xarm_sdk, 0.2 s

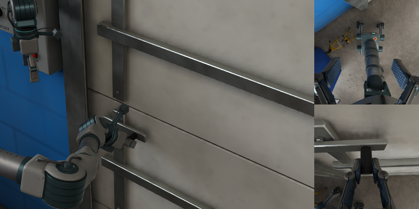R 566 -114 989, 63 39 -67, 53 -85 0, 21. L 308 62 1202, 0 0 -100, 0 -100 0, 96. Camera 105 -1369 2052, 34 76 -56, 92 -38 4
right.set_servo_cartesian([565.8, -114.1, 989.1, 179.8, -47.8, 31.9])
right.set_gripper_position(183)
left.set_servo_cartesian([308.4, 62.1, 1201.6, -179.9, 0.1, 0.1])
left.set_gripper_position(850)

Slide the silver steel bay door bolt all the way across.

right.set_servo_cartesian([551.6, -89.5, 989.4, 180.0, -47.8, 31.9])
right.set_gripper_position(5)
left.set_servo_cartesian([308.0, 62.7, 1201.6, -180.0, 0.0, 0.1])
